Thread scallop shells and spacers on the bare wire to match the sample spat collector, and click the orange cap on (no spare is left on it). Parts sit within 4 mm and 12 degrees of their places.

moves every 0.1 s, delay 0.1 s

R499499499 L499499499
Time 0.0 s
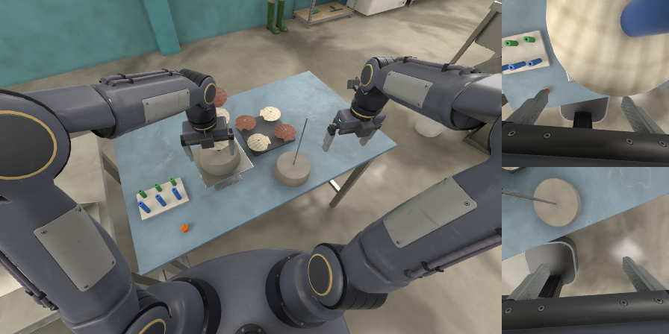C557 R574625354500600500598500518110e576536281 L474629349500600500598500518110e442539285

L500499493
L502500484
L500500471
L496499458
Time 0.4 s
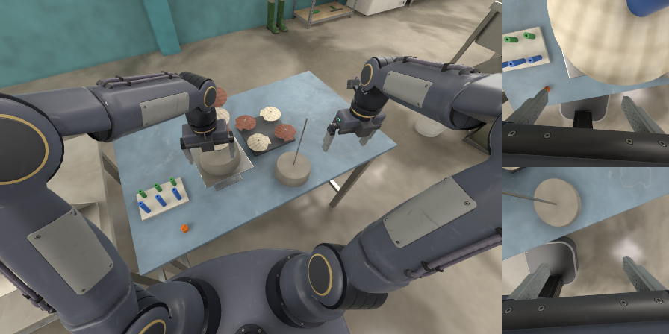C557 R573625354500600500598500518110e576536281 L475629345500600500598500518110e441538283

L484499455504502500500
L472500460508506501500
L461501470511509501500
L456501481513511502500
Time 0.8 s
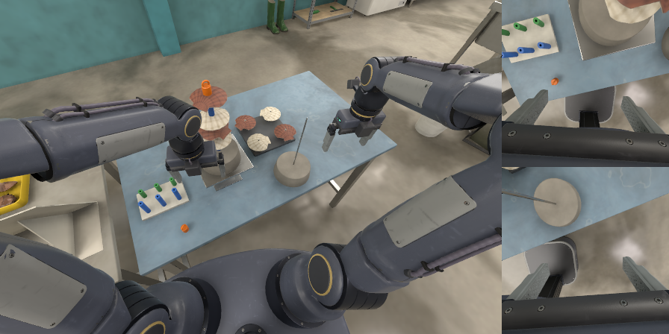C557 R573625354500600500598500518110e576536281 L467630329499600508599500513110e433534268

L452501489514511501500
L447500493514510501500
L447500496512508500500
L449500499509507500500
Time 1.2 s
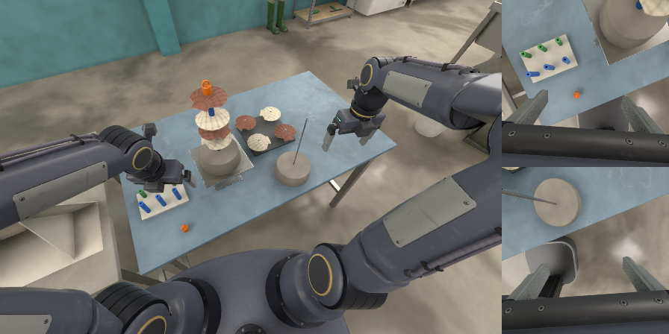C557 R573625354500600500598500518110e576536282 L446630325501596527600499498110e423534248

L457500500506504500500
L469499500503502501500
L482499499
hold
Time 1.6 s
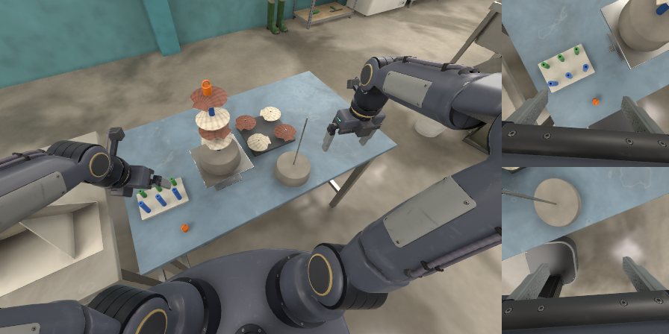C557 R573625354500600500598500518110e576536282 L431630325503594534600500492110e420535239

L499499499
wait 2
L500500499
hold
L500500498
hold
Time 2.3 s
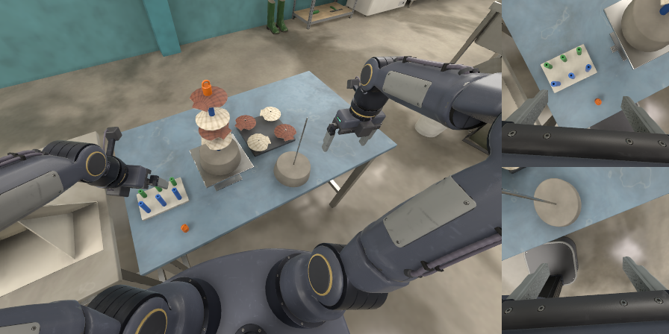C557 R573625354500600500598500518110e576536282 L430630326503594534600500492110e420535239

hold
hold
B500498501
B501491505
B502482511
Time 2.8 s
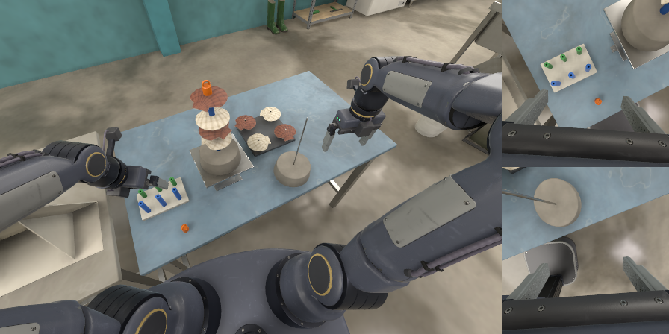C557 R574625354500600500598500518110e576536282 L430630325503594534600500492110e420535238

B503473517
B504465523
R502500499 B505456528
B506450532
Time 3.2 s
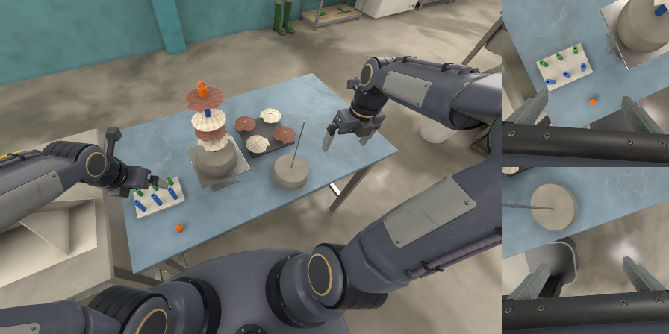C556 R574624354500600500598500518110e577536282 L430630325503594534600500492110e421535239

B507444535
B509438539
B509434542
B510430545
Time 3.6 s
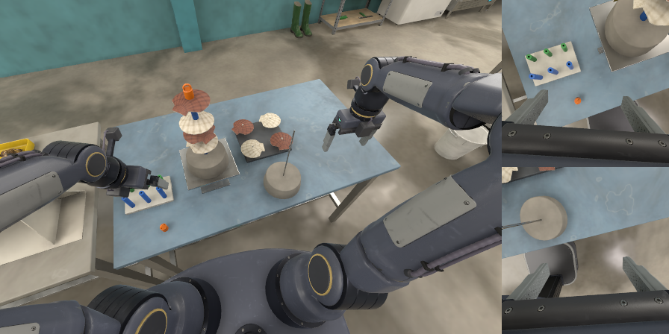C556 R574624354500600500598500518110e576536282 L430630325503594534600500492110e420535239

B510428546
B510427546
B510425547
B510426547
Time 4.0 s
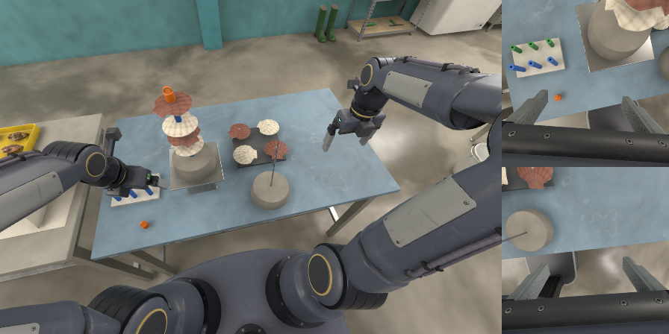C557 R574625354500600500598500518110e576536282 L430630325503594534600500492110e420535238

B510429545
B510433543
B508439539
B507444536
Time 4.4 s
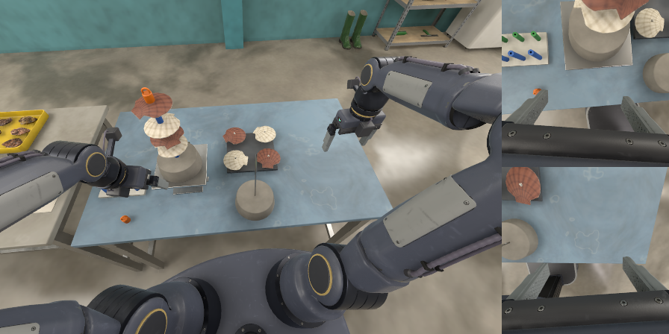C557 R573625354500600500598500518110e575536282 L429630325502594534600500492110e419535238

B506450532
B506457527
B504464523
B503474516
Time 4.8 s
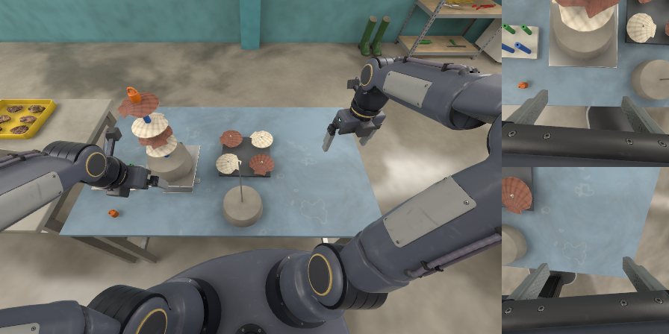C557 R573625354500600500598500518110e576536282 L430630325503594534600500492110e420535238

B502483511
B501492505
hold
hold
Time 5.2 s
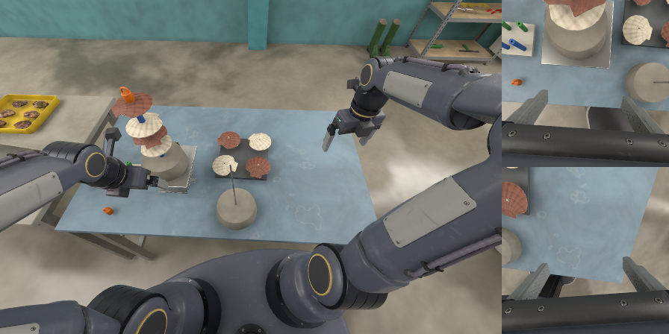C557 R573625354500600500598500518110e575536281 L429630325502594534600500492110e419535238

hold
hold
R494504505502497500500 L493503504500501500500
R487509511504494501500 L484507510501502500500
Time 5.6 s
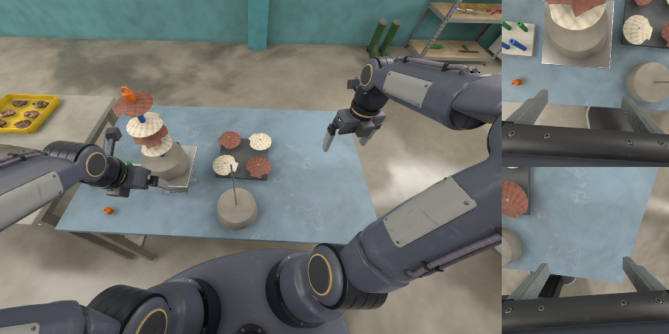C557 R574625354500600500598500518110e576536282 L430630325503594534600500492110e420535238

R478516520507491502500 L473512519501504500500
R473521526509489503500 L466515525502506500460
R469525529511487503500 L460518529502507500460
R469525530511488504500 L457518529503508500460
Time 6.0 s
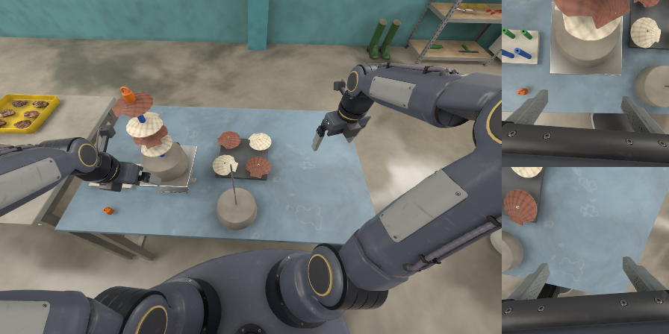C557 R566631362497600508596500530110e575537287 L420635333505594535599500487110e421534248

R470526529511488505500 L457517528504509500500
R471527529511488505500 L457517528504511499460
R471528528511487506500 L456517527505513499460
R471527528510488506500 L457518526506514499470
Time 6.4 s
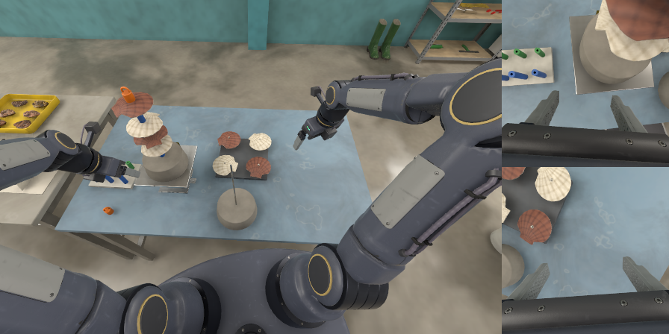C557 R554642374489597522589500546110e574541298 L403642345510592537597499475070e416538265

R471527528510488507500 L459518523507516498500
R471527528510488507500 L462518520507517497500
R471529528510487507500 L465519516507518497500
R472528528509487507500 L471519511507518497500
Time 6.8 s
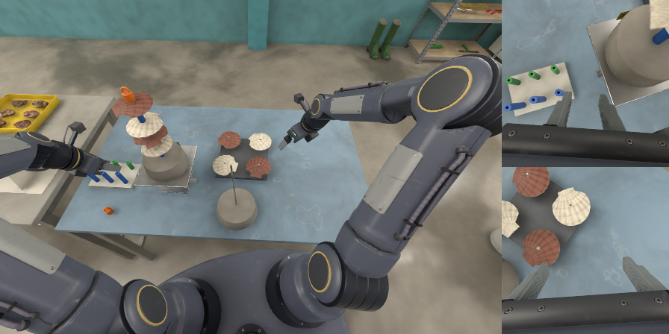C557 R542654386475592532579500561110e576549311 L386650355522588541589499454040e403550276

R472528528508486508500 L476520507507518497500
R472528527507486508500 L479520503506518496500
R473526526506486507500 L483522501505517496500
R474525524506487507500 L485523499504516496500
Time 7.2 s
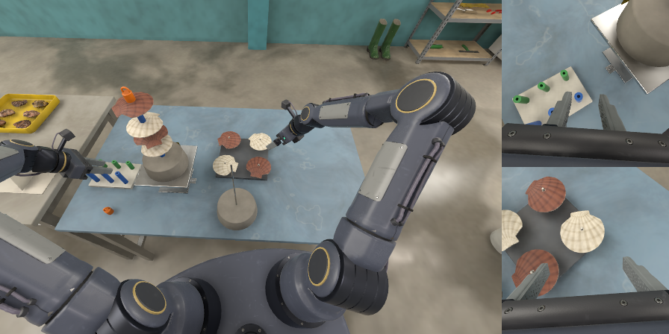C557 R530666398460585535566500575110e582565325 L375659359538583541574500433040e390565281

R479520518504489506500 L490520498503513497500
R486514512503492504500 L494514498502509498500
R493506506 L498507498
R498502502 L500502499501501500500
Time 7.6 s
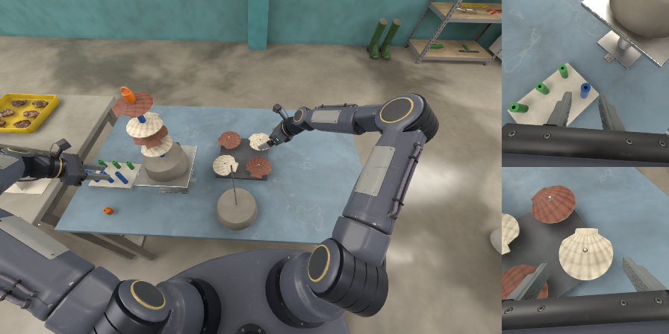C557 R521674406448579532553500585110e586581333 L370667358549579536560500420040e383578285

hold
hold
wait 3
R501498498 L501498499
hold
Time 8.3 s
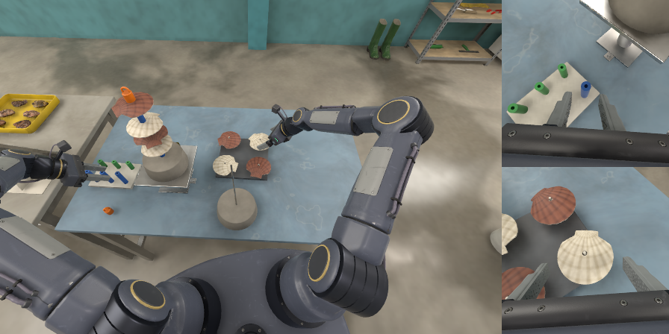C557 R520675407448579533553500585110e585583334 L370668358549579537559500419040e383579285

hold
hold
L504506502
L508512505
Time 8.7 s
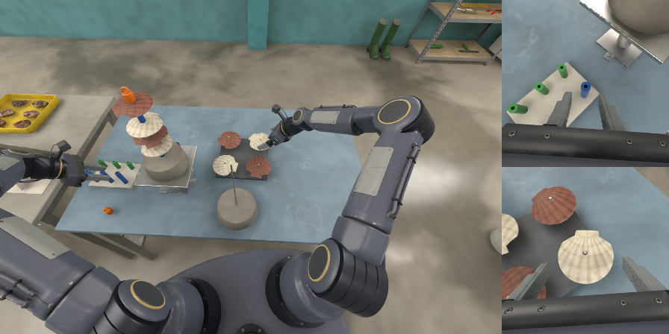C557 R520675407448579533553500585110e585582334 L370668358549579537559500419040e383579285

L512517508
L512518509500500500500
L512517507
L509512505
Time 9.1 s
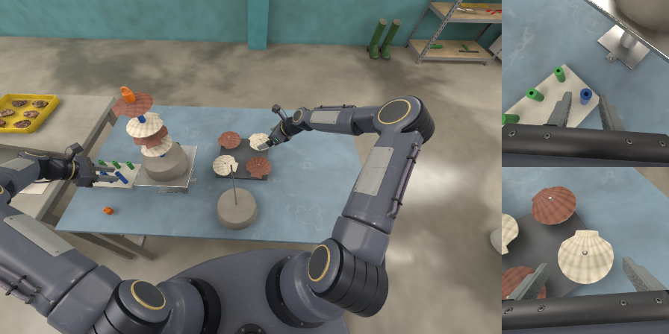C557 R520675407448579533553500585110e585582334 L374675362550579536559500419040e383583288

L505506502
hold
L500499499
L500499499500500500473
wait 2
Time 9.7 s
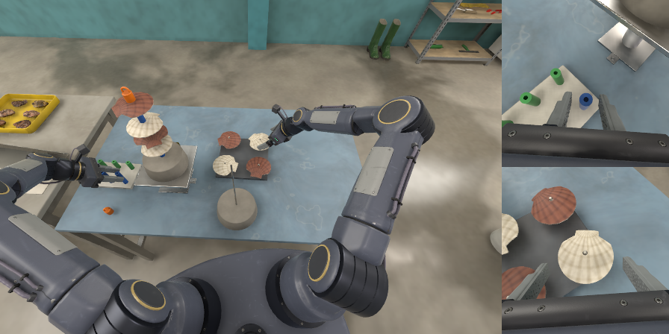C557 R520675406448579533553500585110e585582334 L376678363550579536559500419040e383584289

hold
hold
hold
L501497500
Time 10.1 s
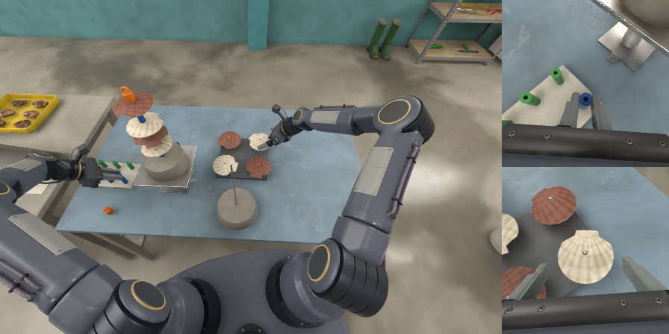C557 R520675406448579533553500585110e585582334 L376678363550579536559500419017e383585289

L501489500500500500494
L502479498
L508468491
L515461483500501500500
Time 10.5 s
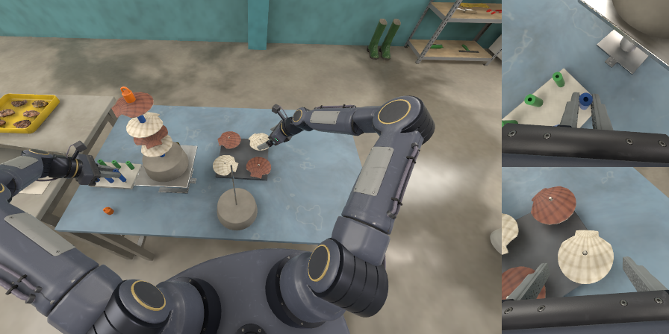C557 R520675406448579533553500585110e586582334 L377672362550579536559500419017e383582288

L522457476500502500500
L528459472
L531459470500503499500
L532460471500504499500
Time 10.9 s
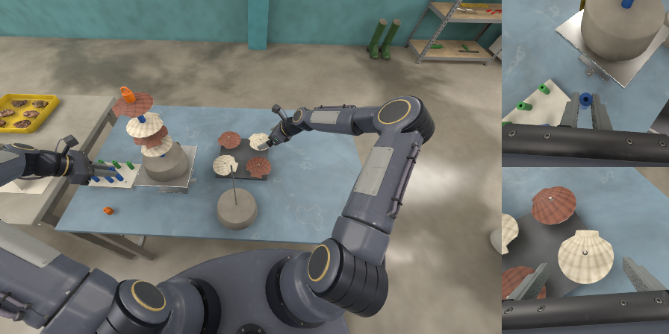C557 R520675407448579533553500585110e585582334 L386656353550579536558500419017e389565279

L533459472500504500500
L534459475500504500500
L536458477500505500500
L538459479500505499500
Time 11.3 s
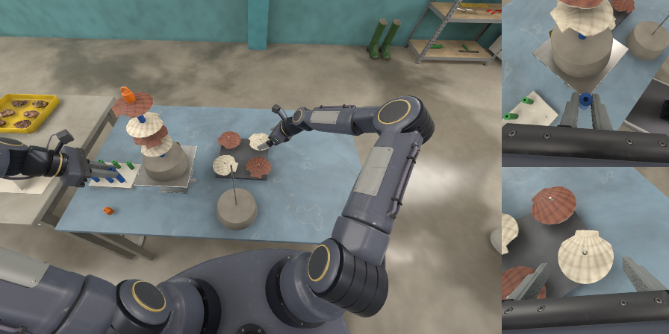C557 R520675407448579533553500585110e585582334 L399639342552579533553500416017e398550267

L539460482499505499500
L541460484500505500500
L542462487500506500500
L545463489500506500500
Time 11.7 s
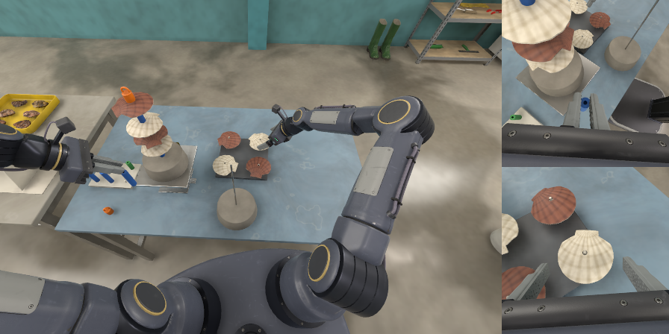C557 R520675407448579533553500585110e585582334 L415623335554579530548500412011e409540255

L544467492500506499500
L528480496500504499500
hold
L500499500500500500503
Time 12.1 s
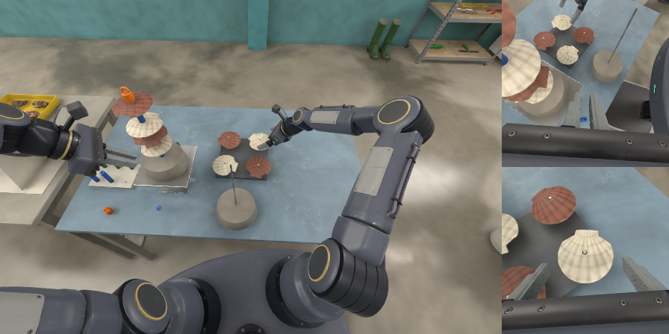C557 R520675407448579533553500585110e585582334 L429612333556579526542500409011e416536248

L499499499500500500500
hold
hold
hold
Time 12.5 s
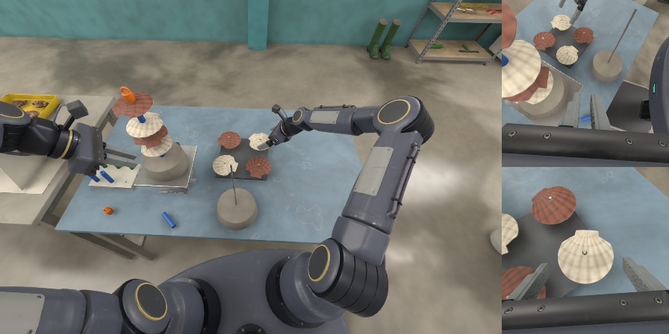C557 R520675407448579533553500585110e585582334 L429612332556579525542500409014e416536248

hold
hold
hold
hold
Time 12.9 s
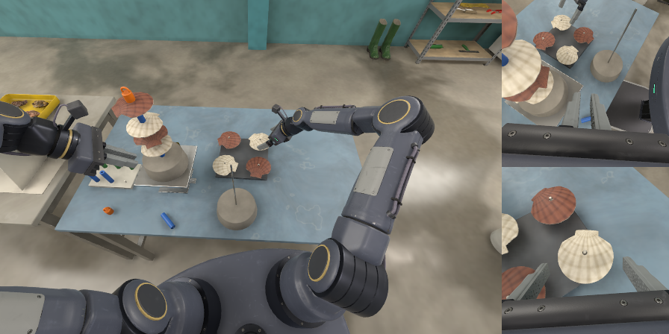C557 R520675407448579533553500585110e585582334 L429612333556579525542500409014e416536248

L502506493499501503500
L503514487498502507500
L505522481496503511500
L506529478494504514515
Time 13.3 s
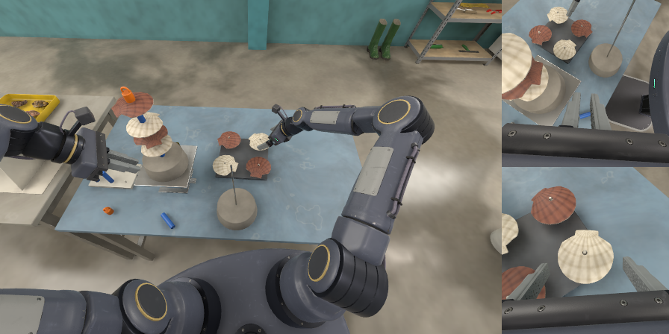C557 R520675407448579533553500585110e585582334 L430616329551583523540501408014e417536247

L506533477493505516500
L505532479493506517500
L504530483494508517500
L504530486495509517500
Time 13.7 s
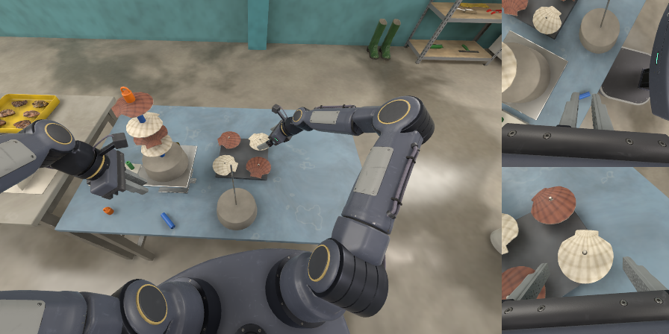C557 R520675407448579533553500585110e585582334 L432629321533594511533500406025e418535246

L503530488495509516500
L502527490496510516500
L502527492497511516500
L502526495498512515500
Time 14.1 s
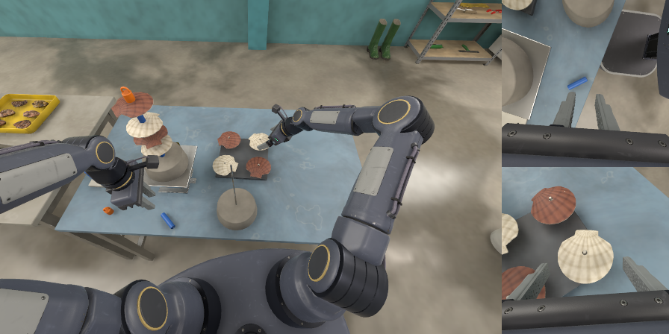C557 R520675407448579533553500585110e585582334 L433642317511599502519500402029e416536252

L501525496498513514500
L500524497499514514500
L500523498500514513500
L500523499500515512500
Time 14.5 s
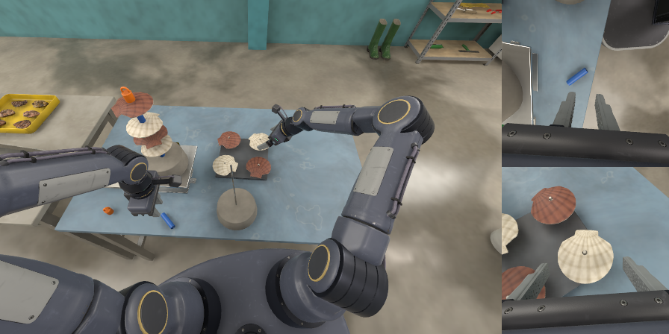C557 R520675407448579533553500585110e585582334 L433652315491600500500500400029e415539263

L500522500501516510500
L500522500502517509500
L499522500502518509500
L499521500502518508500
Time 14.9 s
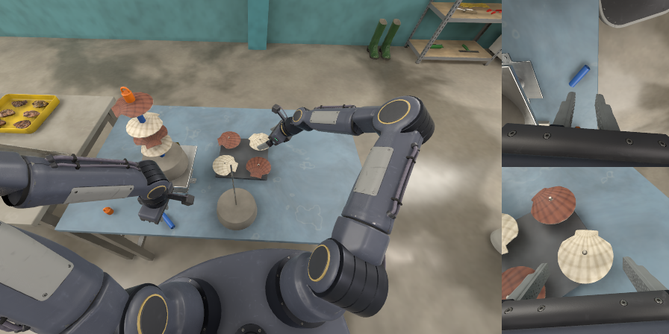C557 R520675407448579533553500585110e585582334 L433662316477597505477500403029e416541275

L499520500503517507500
L499521499503518506500
L499521498503519504500
L499521497502519504500
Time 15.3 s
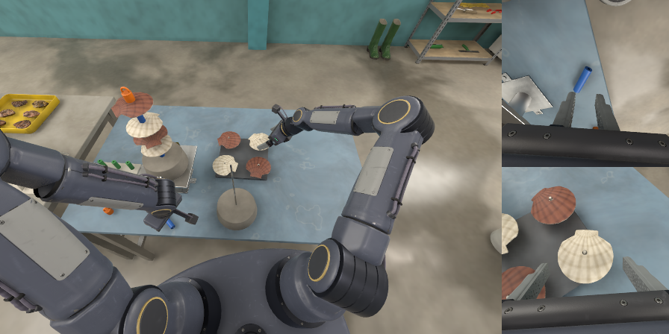C557 R520675407448579533553500585110e585582334 L433671316471594515453500412029e419545286

L499520496502518503500
L500518497502517502500
L499515497501514501500
L500511497501510500500
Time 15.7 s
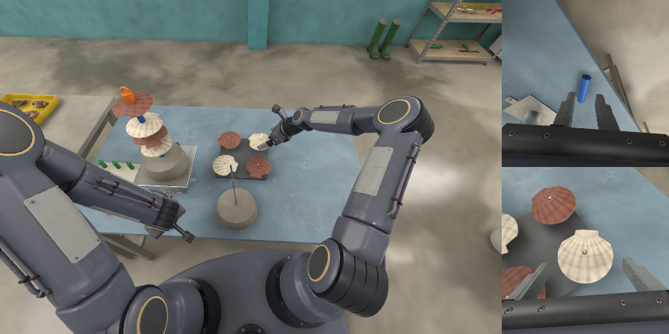C557 R520675407448579533553500585110e585582334 L433679315472593525433500426029e420551295

L500505498501505500500
hold
hold
hold
hold
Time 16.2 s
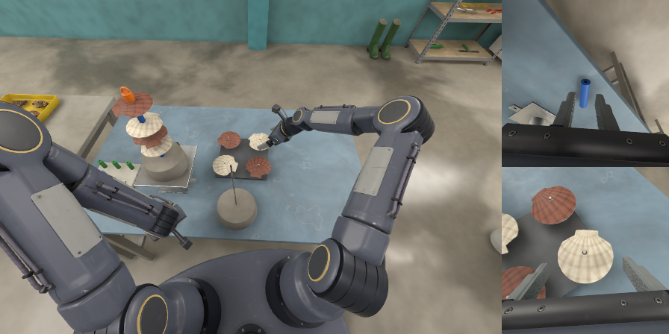C557 R520675407448579533553500585110e585582334 L433681314474593527428500431029e418555298

L499500499
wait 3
L498506501
L496514504
L494520506
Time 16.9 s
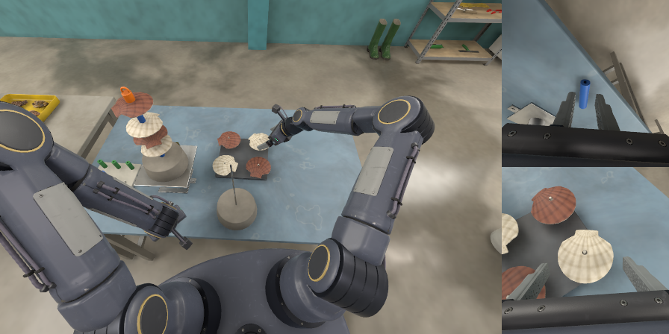C557 R520675407448579533553500585110e585582334 L432683315474593527428500431029e417555299

L494522506
L494520505
L495515503
L498508501500500500500
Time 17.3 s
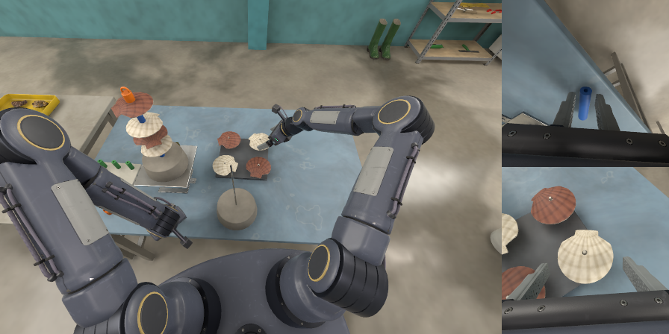C557 R520675407448579533553500585110e585582334 L430691317474593527428500430029e414564305

hold
hold
L500499499500500500484
hold
hold
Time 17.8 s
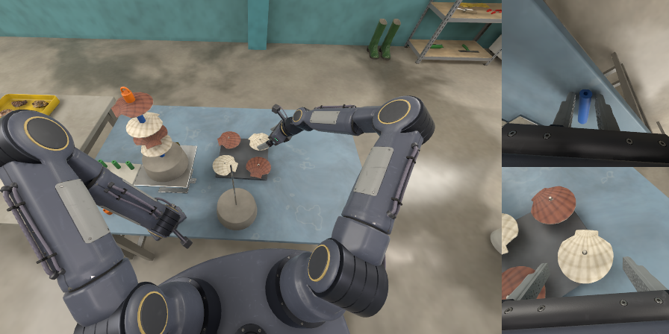C557 R520675407448579533553500585110e585582334 L430693318474593527428500430029e413567307

hold
L500498499500500500495
L500490500
L501479500
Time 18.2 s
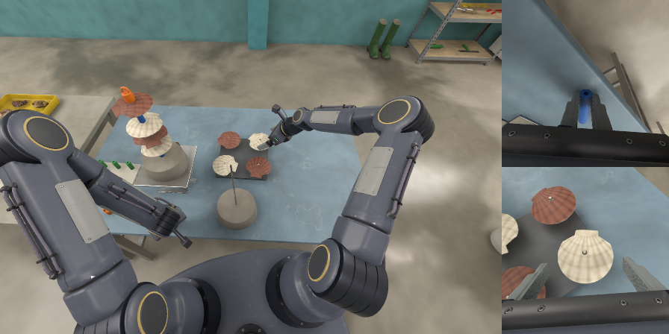C557 R520675407448579533553500585110e585582334 L430692318474593527428500430016e414566307

L508465499500498500500
L517458498499496499500
L530458498498493498500
L540462498497489496500e521472474
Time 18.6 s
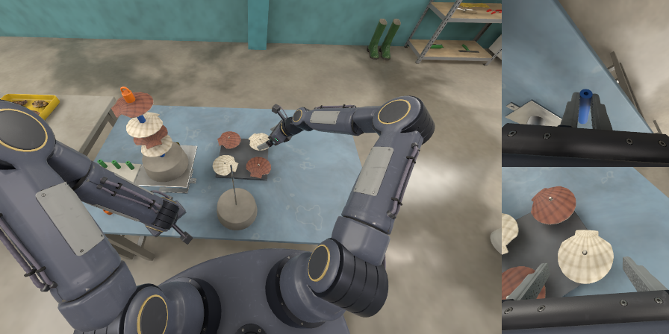C557 R520675407448579533553500585110e585582334 L433680317474593526430500428016e420553297

L546465498494487493500
L544466498492486490500
L541464499492486487500
L535464499492486486500
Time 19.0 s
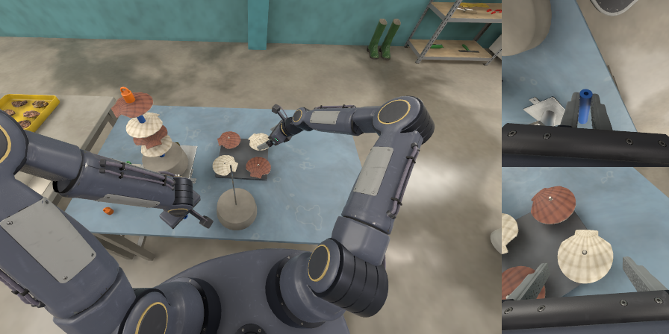C557 R520675407448579533553500585110e585582334 L450665317478596515443500418016e425543286

L528464500492487485500
L523464501492488484500
L519463502492489483500
L517463503493490483500
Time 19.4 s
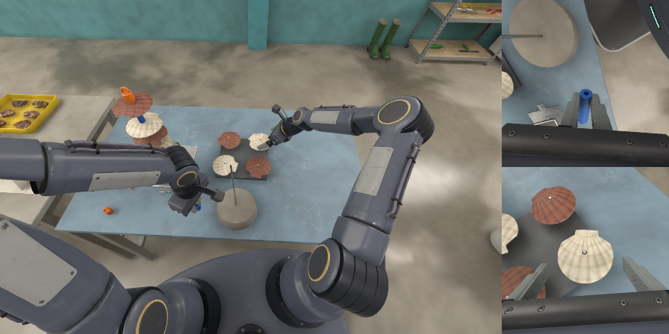C557 R520675407448579533553500585110e585582334 L463650317497600502458501409016e420540276

L516462504494491483500
L514463504494491483500
L512462504495491483500
L511462505495491482500
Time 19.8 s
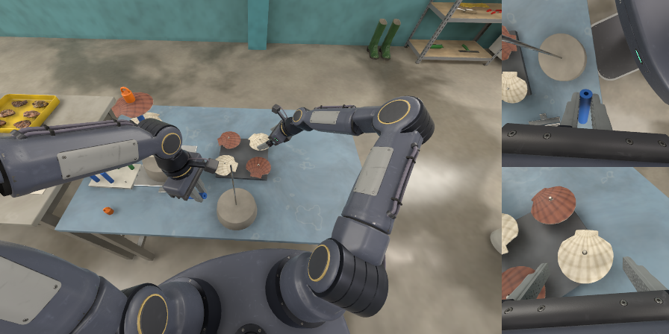C557 R520675407448579533553500585110e585582334 L469635319521598494471500404016e416539268

L511462505496492482500
L511463506496493481500
L510464506497493481500
L510464506497492481500
